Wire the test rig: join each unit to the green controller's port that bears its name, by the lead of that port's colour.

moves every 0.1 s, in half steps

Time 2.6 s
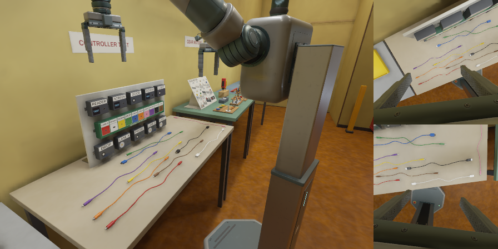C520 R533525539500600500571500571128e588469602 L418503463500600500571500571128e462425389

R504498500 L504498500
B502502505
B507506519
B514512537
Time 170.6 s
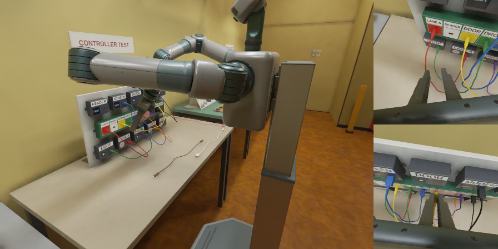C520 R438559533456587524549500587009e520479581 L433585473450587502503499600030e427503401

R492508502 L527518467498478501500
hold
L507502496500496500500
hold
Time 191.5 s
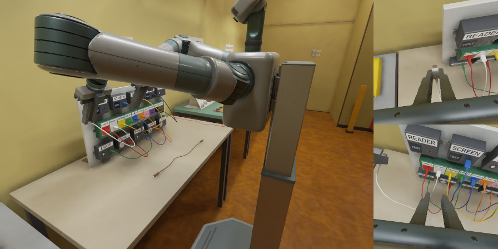C520 R438558478453586519539501592030e495484543 L394563445456587524548500587017e446491348

R613540586501540497494 L520484546
R613556591501556497500 L522484549
R613566591501564497500 L523484551e481476545
R613574591501568497500 L527484554e481472549
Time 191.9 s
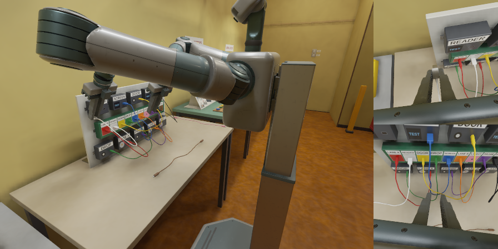C520 R454566491460587530561501579024e497486551 L397561453456587524548500588017e443488354

R611580590502570499500 L528484555
R611584587502570499500 L529484557
R610588584502568499500e500544525 L529484557
R609588579500564500500e505530527 L526486556
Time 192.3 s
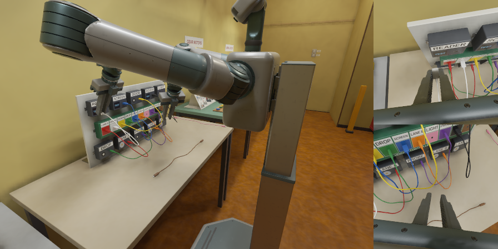C520 R474582508477587545590500544024e498494556 L402559463456587524548500588017e440484363

R608588577500564500500e508538532 L525486555
R610586576501562497500 L523488551
R610586576501562497500 L521488548
R612584576499562498500 L517492543
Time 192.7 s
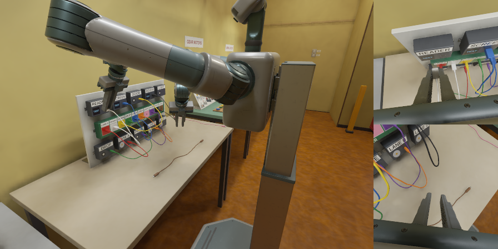C520 R493597520495587550600500509024e499502562 L405557472456587524548500587017e438480372

R612582576500562500500 L514494538
R613580577500562500500 L510496531
R613578577502562499500 L507498526
R611576574502560499500e569566585 L502504520e494498522
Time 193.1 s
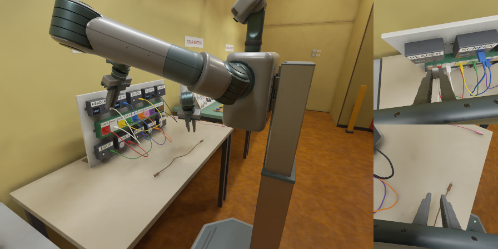C520 R511611534514587548596500473024e507516576 L406557477456587524548500587017e437479377

R605574570500558500500e583574589 L499508514e494500519
R590562560500550500500e583564580 L494510510
R569548547500538500500 L495508507
R545530528500524500500 L496506505
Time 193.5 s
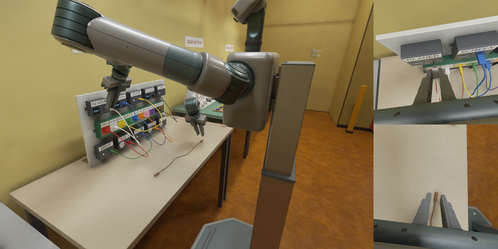C520 R524621543526587543586500449024e520526589 L405559479456587524548500587017e436479380

hold
hold
R503500501500502500500
hold
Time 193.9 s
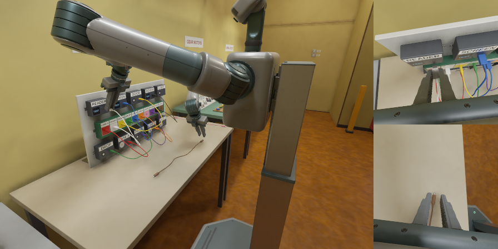C520 R527623544528587541583500445024e523528591 L405559479456587524548500587017e436480380

hold
R502498499
hold
R501498497 L504498498
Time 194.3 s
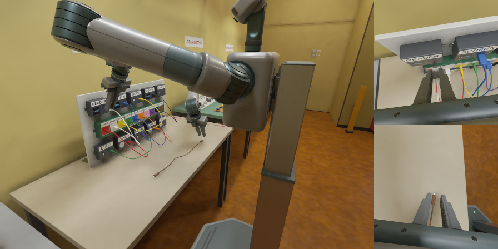C520 R527623544528587541583500444024e523528591 L405559479456587524548500587017e436480380

R501498497
hold
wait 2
L500496500
L496496502
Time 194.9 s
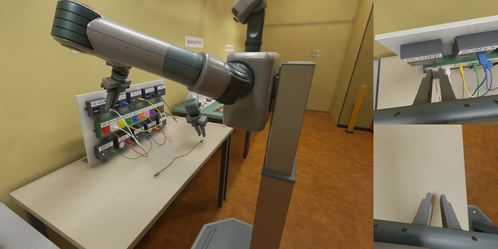C520 R527623544528587541583500444024e523528591 L405559479456587524548500587017e436480380

L493498504
L491498505
L491498505
L491498505
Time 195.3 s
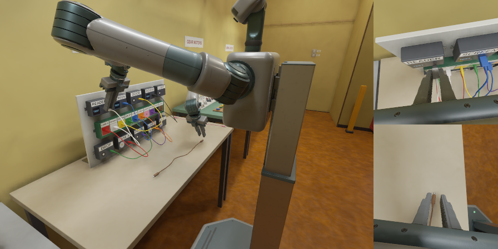C520 R527623544528587541583500444024e523528591 L403559479456587524548500587017e435480380

L490498508
L487498509
L483496511
R502500499 L477496512
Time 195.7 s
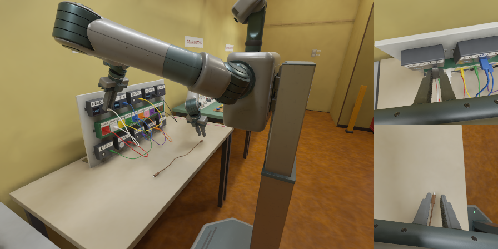C520 R527622544528587541583500444024e523528591 L402559480457587524549500587017e435480382

L474498514
L472498515
hold
hold
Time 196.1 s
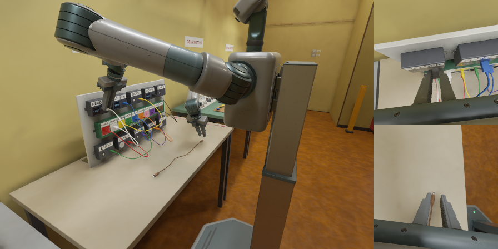C520 R528622543528587541583500445024e523528591 L400559481458588523549500587017e435481383

L488498507
L496498502
L502498499
L505498497
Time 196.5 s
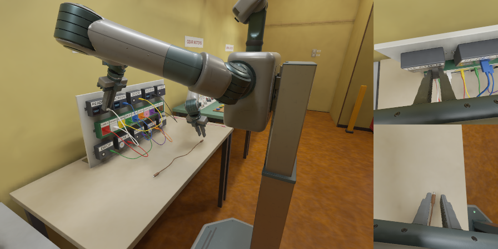C520 R527623544528587541583500444024e523528591 L400559481457587523549500587017e435481383

hold
L506496499
hold
hold
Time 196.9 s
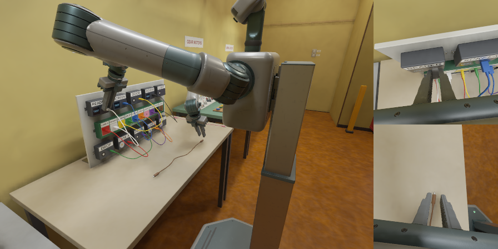C520 R527623544528587541583500444024e523528591 L400560481456587524548500587017e435481382

L506496499502500499513
hold
hold
hold
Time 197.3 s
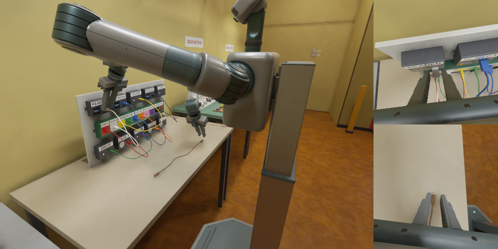C520 R527623544528587541583500444024e523528591 L401559480457587525548499587030e435481381

hold
L507492496
L516482491
L533466482498496501500e511474492
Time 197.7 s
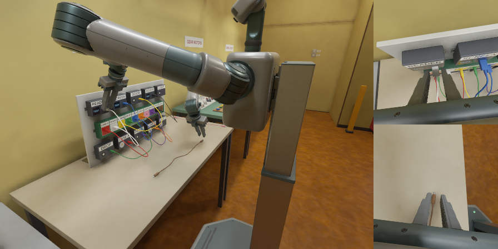C520 R527623544528587541583500444024e523528591 L402558480457587525548499587030e435481380

L551454472498490501500e517464486
L575458459500476500500e519460489
L594474446500464500500e517464498
L605506438500450500500e507472517
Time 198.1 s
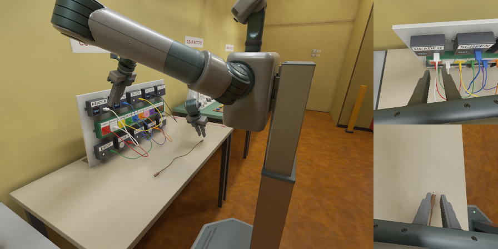C520 R527623544528587541583500444024e523528591 L415552472453587518535499594030e439474378

L609538436500442500500e496482543
L608566439500438500500e485496568
L604584443499436498494e476512590
L597600449499436498500e470530608
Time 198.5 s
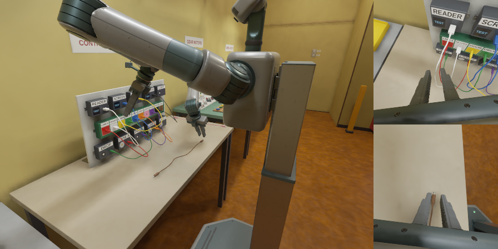C520 R527623544528587541583500444024e523528591 L432563462450587501500499600024e437472387

L591608455499436498500
L585616460499436498500
L578620464499438498500
L572626470500438500500e474602610
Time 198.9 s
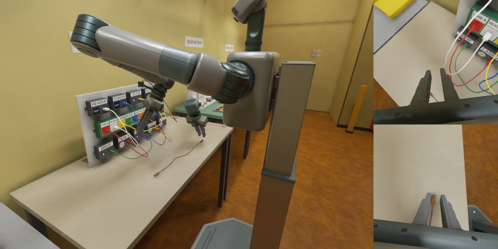C520 R527623544528587541583500444024e523528591 L446583455454587482464500593024e431483406

R502498499 L568628474500440500500e479612598
L565630478500442500500e484624584
L564632479500442500500e489630568
L560630481500444500500e494630551
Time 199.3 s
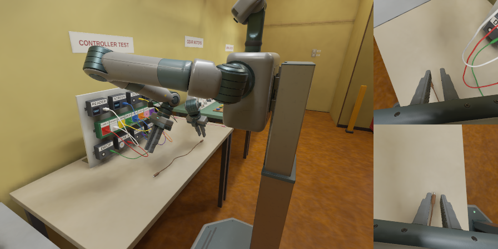C520 R527623544528587541583500444024e523528591 L456606452462587467434500575024e429503422

Re501498502 L555622484502448499500e500618537
L543596488502458499500
L534570491502468499500
L519540494
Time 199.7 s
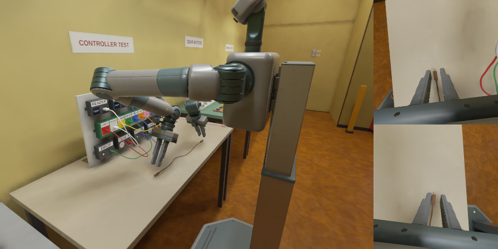C520 R527623544528587541583500444024e523528591 L463622450472587459418500557024e429520427

hold
hold
hold
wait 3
L499498498
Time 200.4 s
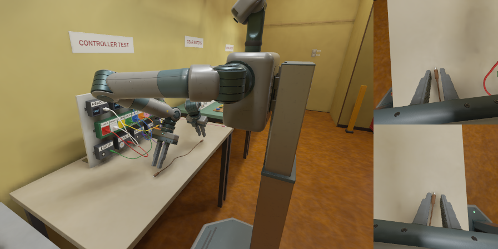C520 R527623544528587541583500444024e523528591 L464623450472587459417500556024e429522427

hold
hold
hold
R500510500 L498508492500498500496
R498522501 L495518487
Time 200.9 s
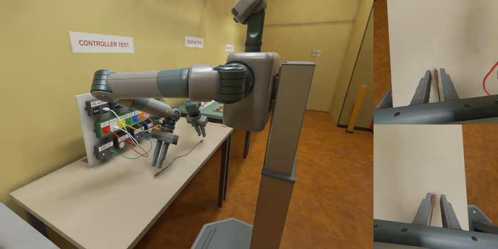C520 R527623544528587541583500444024e523529591 L463623449472587459417500556024e429522427

R498534501 L494532481498498501500
R498538501 L491538480
R501534502 L494538485
R501526502 L498534492
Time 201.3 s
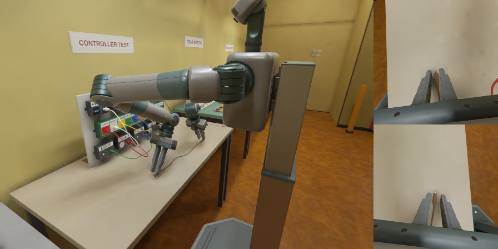C520 R526629544528587541583499444024e523533590 L462629446473587458416500555020e429527425

R502518499 L504524503
R502512499 L509516509
R502508499 L510506515
R502506499 L511502517
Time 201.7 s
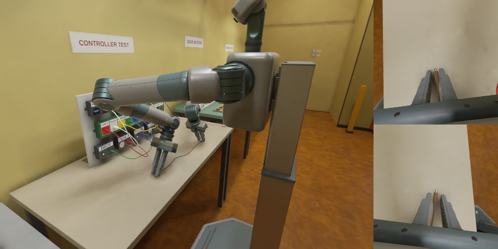C520 R526632544528587541583500444024e523535590 L463633447473586458416500555020e429530426

R502506499 L511500512
R502506499 L508500507
hold
hold
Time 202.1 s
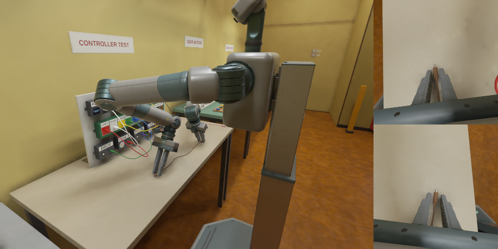C520 R527633545528587541583500444024e523536590 L464633449472586458416500555020e430531428

L502498499
hold
hold
R502498499501500502476 L502498499500500500480
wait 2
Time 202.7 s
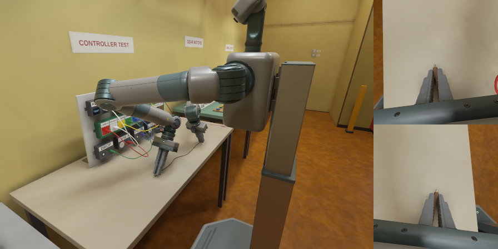C520 R527633544528587541583500444010e523536590 L464633449473587458416500555011e430531428

hold
R499494498500498500500 L502494499
R499488498 L502488499
R495470498500492500500 L503472501500504500500
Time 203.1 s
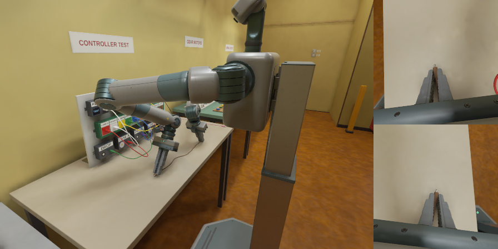C520 R526632544527587542584500445010e523535590 L464632449473587458416500555010e430530428

R486448496500484500500 L504450507500512500500
R476424497502472499500 L504426511501522502500e500442516
R465404499502458499500 L501406511500532500500e498420513
R453392498502450499500 L491396505500538500500
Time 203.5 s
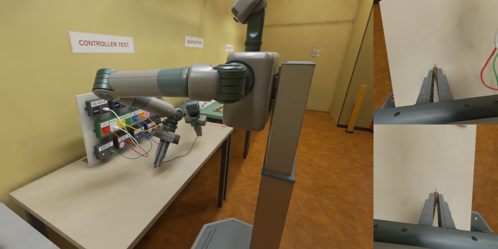C520 R521619544519587546592500461010e520527589 L464620451467587463425500566010e429522430

R443390495500446500500e474396482 L477394495500540500500e497440490
R431396486500448500500 L459398488498538501500e495398453
R419410476502452499500 L446408484500536500500e499398435
R419428473502460499500 L444422485500528500500e498402430
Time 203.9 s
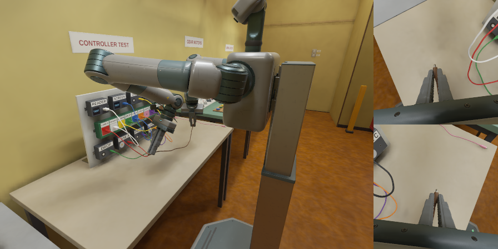C520 R510603542505587550600500490010e516510585 L457603449459587471441500581010e428505423

R437448477500468500500 L456444486500520500500
R460466485500480500500 L470464491498512501500
R481482494 L486480496
R495494498501496502500
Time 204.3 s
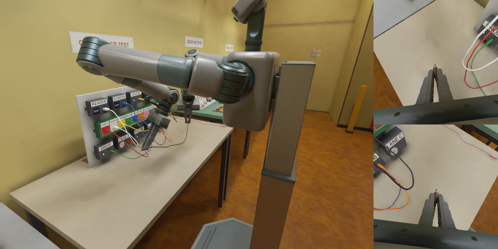C520 R502597540499586550600500502010e513503581 L452597448457586474447500585010e428497415

L500496500500502500500
hold
hold
hold
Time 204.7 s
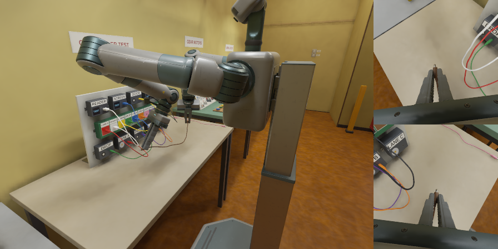C520 R502597540498586551600500502010e513503581 L452597448457587474448500585010e429496415

hold
hold
R503498501
R503500501
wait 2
R503498501 B500498500
B500490500
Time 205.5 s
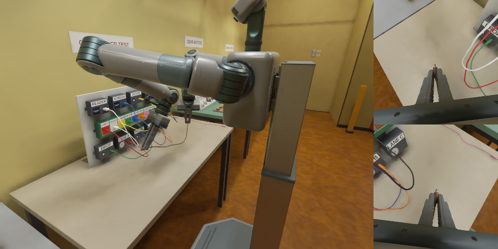C520 R502597540499586551600500502010e513503581 L452597448457587474448500585010e429496415

B500479500
B500468500
B500459500
B500450500
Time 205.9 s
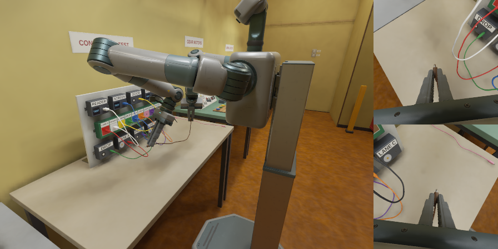C520 R509597551499586551600500502010e520503593 L458597459457587474448500585010e435496427

B500444500
B500439500
B500436500
B500434500
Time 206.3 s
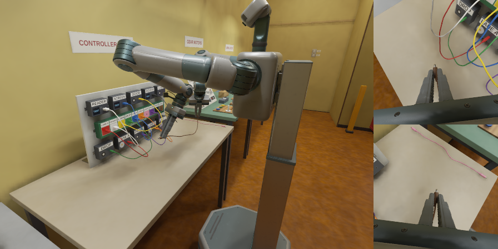C520 R522597574499586551600500502010e532503616 L471597482457587474448500585010e448496449

B500435500
B500436500
B500440500
B500446500
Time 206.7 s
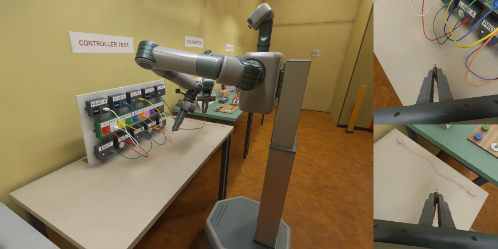C520 R535597600498586550600501502010e546503641 L485597508457586474448500585010e461496474

B499453500
B499462500
B500472500
B501482499
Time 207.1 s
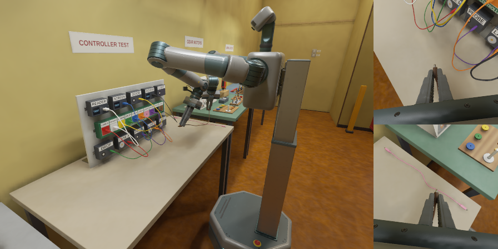C520 R544597615498586550600501502010e554503656 L494597523457586474448500585010e470496489

L499500494 B500492500
hold
hold
hold
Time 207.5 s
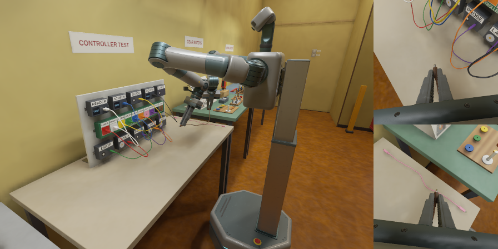C520 R545597616499586551600500502010e555503657 L494597524457587474448500585010e471496491

hold
hold
hold
hold
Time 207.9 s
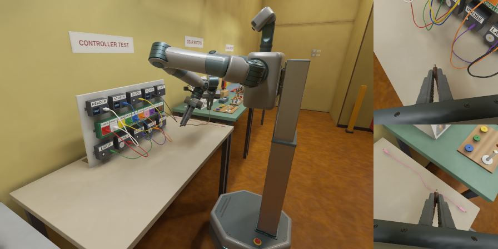C520 R545597616498586551600500502010e555503657 L494597524457587474448500585010e471496491

hold
R485500494500494500500 L489490501500506500500
R462504489500484500500 L473482505500514500500
R427510478500472500500 L449468512500526500500
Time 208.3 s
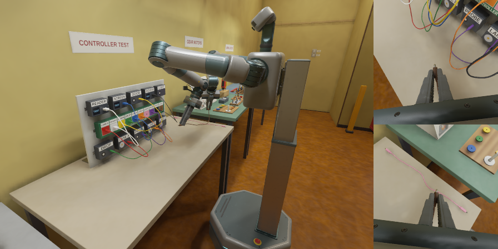C520 R542598616497586551600500506010e555503657 L492596524457587475451500587010e471495489

R397516470500460500500 L431456515500538500500
R374520462500450500500 L417446520501548502500e509462404
R362524457498444501500 L411440521501552502500e511478387
R358526452499442503500 L410440524501556502500e515480382
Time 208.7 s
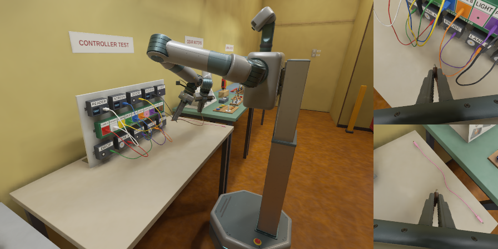C520 R523601610485586548595499531010e549503650 L479588528452587487474500596010e472489474

R355526452499442503500 L412442527501556502500e521478393
R357526451499442503500 L417446532501556502500e523478408
R358528448498442501500 L422452536501556502500
R360530444498442501500 L431462540501554502500e514512429
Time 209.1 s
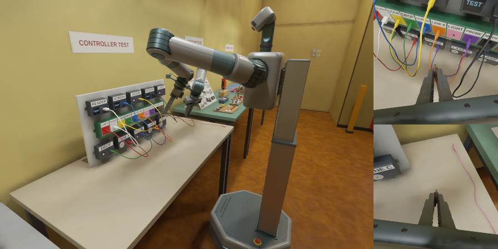C520 R498606602470587540580499560010e544505643 L465580533450587503506500600010e476485457

R365532441499444503500 L438470541501554502500e510526440
R375534445499448503500 L450482541501550502500
R387538452499454503500 L459492538501546502500
R412538468499464503500 L474498535501536502500
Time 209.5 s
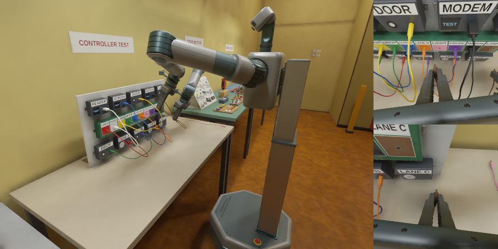C520 R476612592460587530558499581010e539510636 L455576539453587518535500594010e477488448

R436536483498474501500 L484502529501528502500
R459528495 L494504522500518500500
R478518501 L499504514500512500500
R491510500
